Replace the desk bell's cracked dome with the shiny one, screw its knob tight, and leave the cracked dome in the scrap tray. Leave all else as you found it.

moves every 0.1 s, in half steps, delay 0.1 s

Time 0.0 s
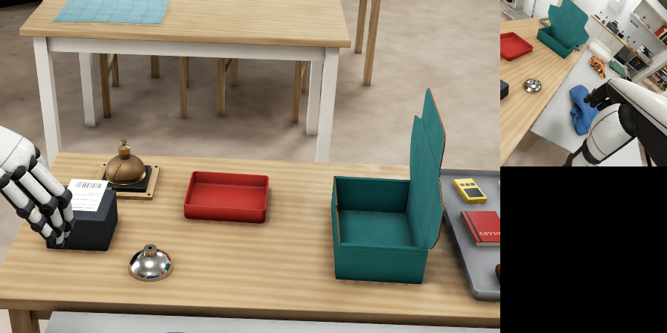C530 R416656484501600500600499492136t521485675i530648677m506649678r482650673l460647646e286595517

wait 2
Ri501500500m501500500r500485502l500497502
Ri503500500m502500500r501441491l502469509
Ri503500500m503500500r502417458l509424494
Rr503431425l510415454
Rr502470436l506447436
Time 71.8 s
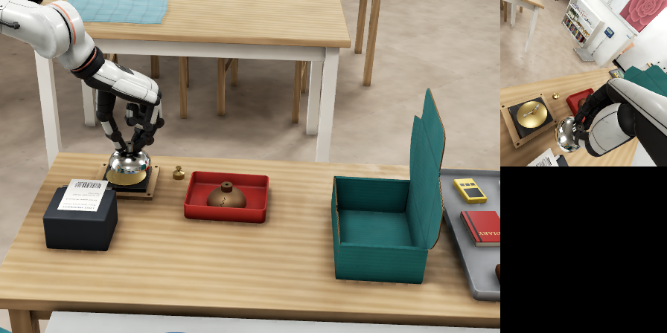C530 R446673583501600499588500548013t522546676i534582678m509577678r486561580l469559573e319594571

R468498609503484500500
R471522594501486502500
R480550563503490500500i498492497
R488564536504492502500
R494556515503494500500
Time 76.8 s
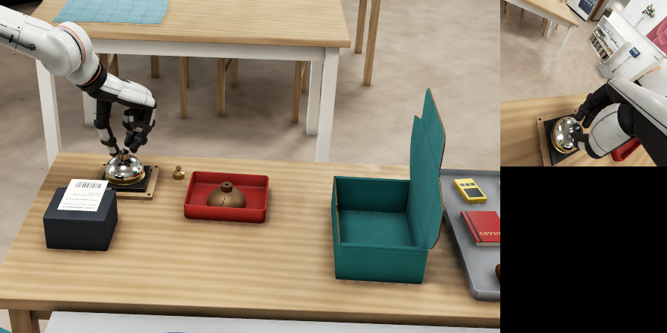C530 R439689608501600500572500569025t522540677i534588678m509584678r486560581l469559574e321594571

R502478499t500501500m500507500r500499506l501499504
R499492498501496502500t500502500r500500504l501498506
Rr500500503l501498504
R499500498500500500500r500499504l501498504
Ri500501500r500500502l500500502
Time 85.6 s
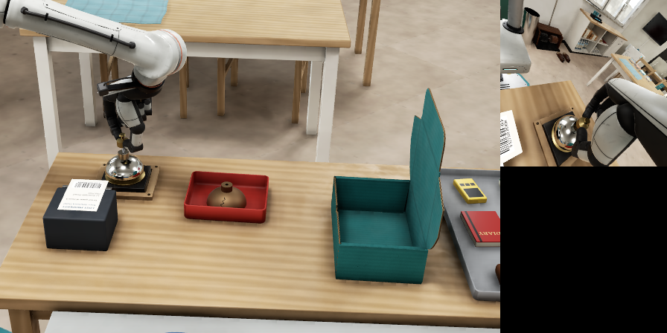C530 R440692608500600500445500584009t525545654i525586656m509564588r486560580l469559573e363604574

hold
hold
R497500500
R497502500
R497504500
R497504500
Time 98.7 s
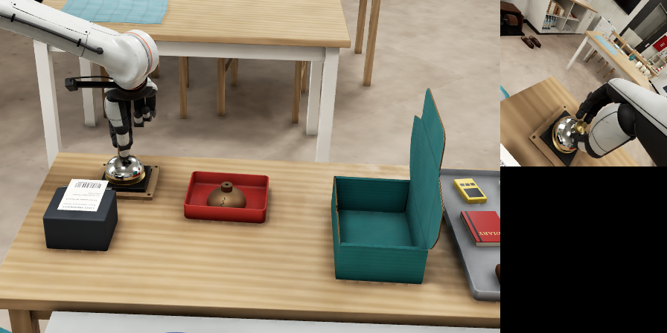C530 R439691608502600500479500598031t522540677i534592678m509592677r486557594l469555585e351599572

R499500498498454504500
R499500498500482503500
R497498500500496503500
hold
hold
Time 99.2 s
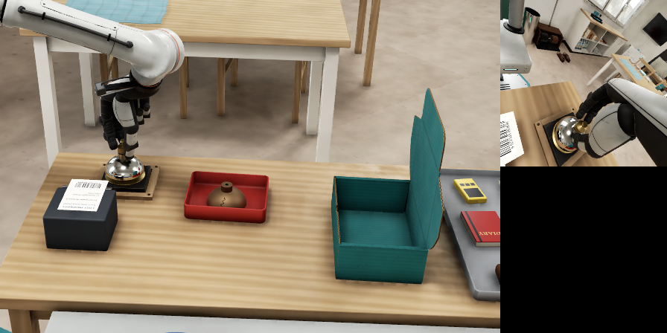C530 R439691607500600500445500584031t522540677i534592678m509592677r486557594l469555585e361603574

R499498498
Rt500503500i500496500m500498501
R499498498500502500500t500506500i500494500m500496501
R499498498500504500500i500494500m500496500
R497498497500504500500t500505500i500494500m500494500
R496498498500504500500t500500499i500494500m500494500
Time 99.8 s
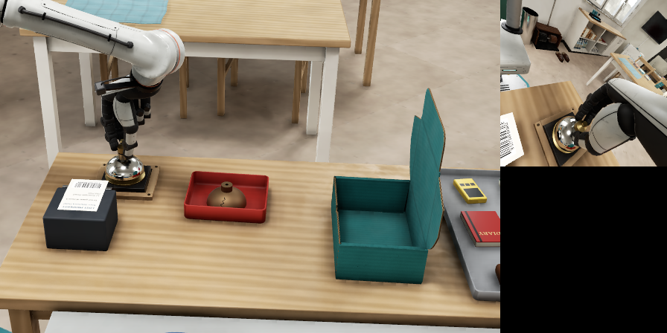C530 R439691607500600500447500585021t522545677i534587678m509589678r486557594l469555585e362603574

R496498498500504500500i500499500m500495500
R497498497500504500500t500505499i499497499m500499499
Rt501511498i499496498m500498498r500501497l501500498
R499500498500508500500t501512498i499495498m500497498r500500496l501501496
R499498498500526500500i499495498m500496498r500500496
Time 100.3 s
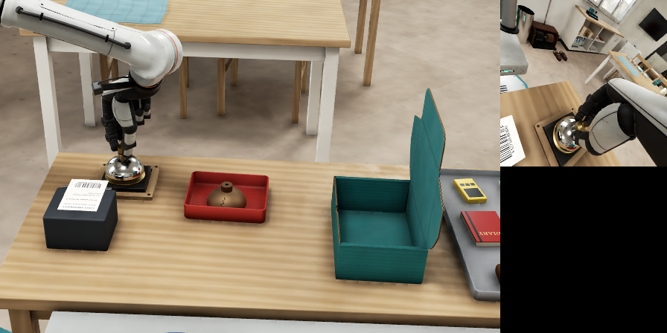C530 R439691607499600500450500587017t521546677i534584678m509586678r486557592l470555583e361603574

R499498498500548500500r500500496l501501496
R498498501500572497500i499494498m500495498r500500496l501501497
R498498501500586497500t501511497i499493498r500501496l501501497
R500498500500592497500t501513496m500495498r500501496l500501497
R500498500500588497500i498493498r500501496l500501497
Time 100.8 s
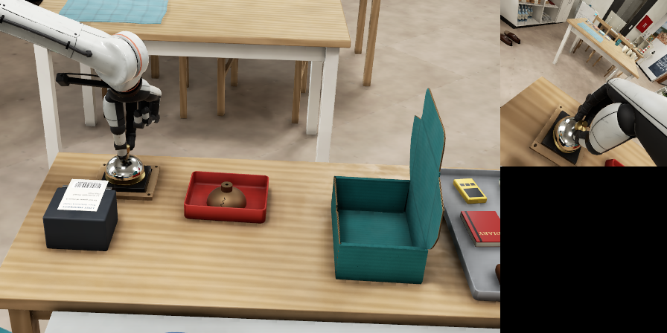C530 R439691607498600500508501600016t521547677i535584678m509585678r486558586l470557577e347597571

R499498498499582496500r500501496l500501497
R499498498499574496500r499501496l500501497
R500500500499566496500
R500500500497558497500r499502498l500501498
R500500497497552497500
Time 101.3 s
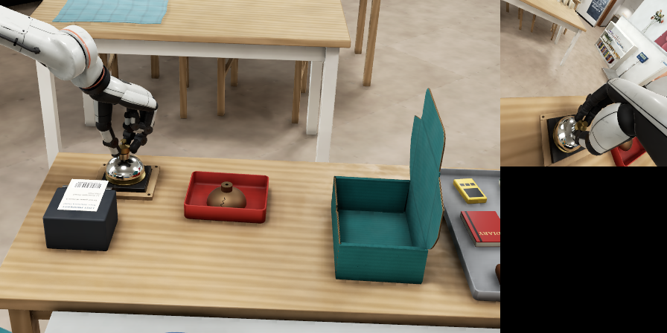C530 R439691608499600501568501574016t521547677i534584678m509585678r486559581l469559573e324594571

R500500497499546498500
R500500497499542498500
R500500497499540498500
R500500497497538500500
R500500497497536500500
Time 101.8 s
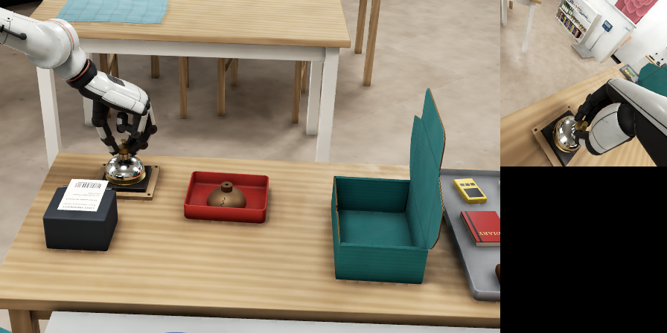C530 R439691608500600501593500538016t521547676i534584678m509585678r485560580l469560572e315594569

R500500497497536500500
R500500497499538498500
R502500496498542501500
R502500496498546501500
R502502496497552500500
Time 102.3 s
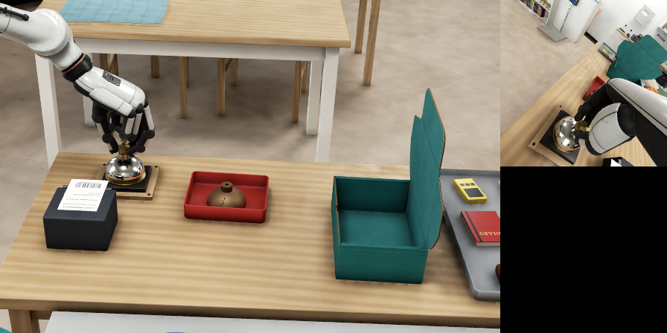C530 R439691608500600501600500498016t521547677i534584678m509585677r485560580l469560572e314594568

R501500494497560500500
R501500494498576501500
R501502494497590503500
R501502494496598501500
R500502497497602503500
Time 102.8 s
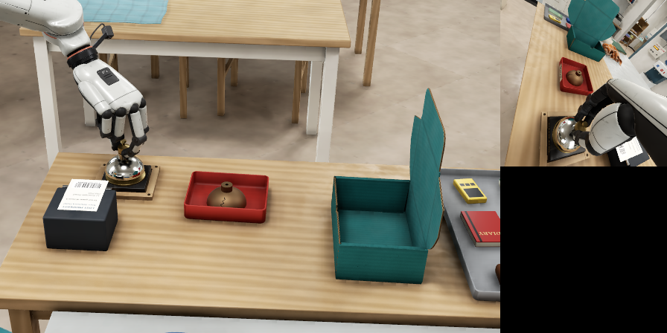C530 R439691608501600501576500435016t521546677i534583678m509585677r485560580l469560572e325594572

R499502496498606504500
R499502496498608504500
R497502497498608504500t503514496i499495498r500501499
R497502497498608504500
R497502497498608504500
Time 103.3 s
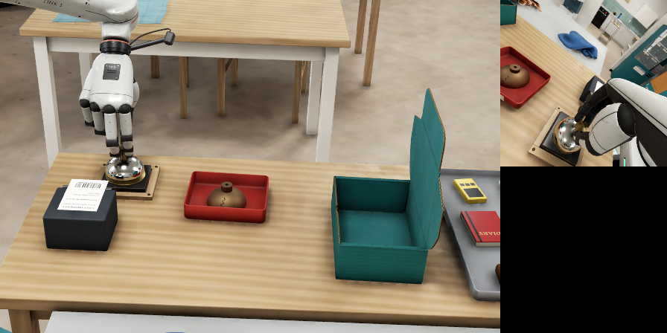C530 R439691607502600500486500401016t520546677i534583678m509585677r486561579l469560572e350600588

R496502498501606504500
R496500498503606503500
R496500498503608503500
R497500500503604503500t504514496
R497498500503600503500
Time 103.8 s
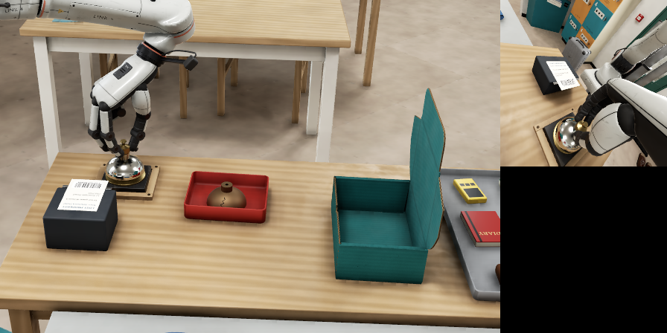C530 R439692607501600499409500459016t520546676i534583678m509585677r486561579l469560572e370611591

R496498498504586502500
R496498498503568500500
R497496500503546500500
R496496501506522501500
hold
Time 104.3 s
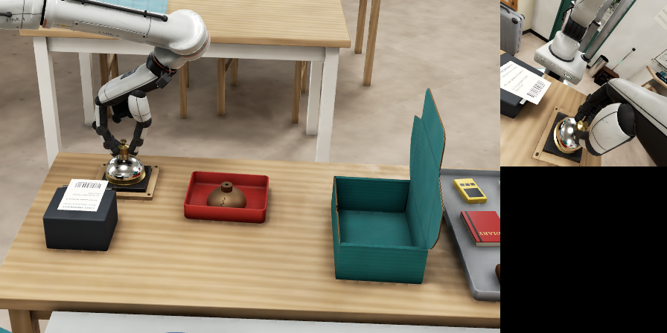C530 R439692607500600498402500518016t521547676i534583678m509585678r486561579l469560572e374612583

hold
R497498500503498500500t503511498i499495499
Rt501504499i500498499m500498499
R496498501503496500500t500499500i500501500m500501500
R497498500503492500500t500499500
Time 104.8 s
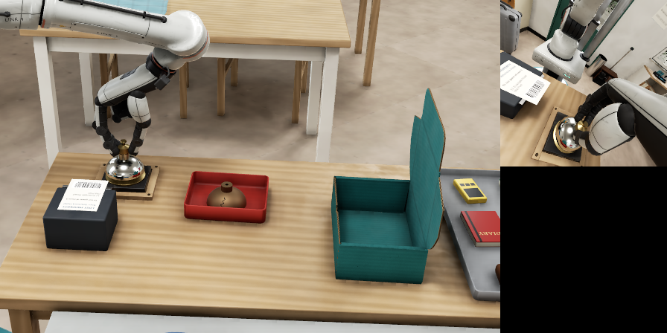C530 R439692607500600499402500520017t521546677i534583678m509585678r486561579l469560572e374611583

R497498500501476502500t500499500i500502500m500502500
R497498500500456500500t500498500i500503500m500503500
R498498501500432500500t500495500i500507500m500505500r500499501l500499501
R498498501500414500500t500495499i500507500m500505500r500498506l501498505
R498500501500404500500t501498500m500503500r500498505l500498504
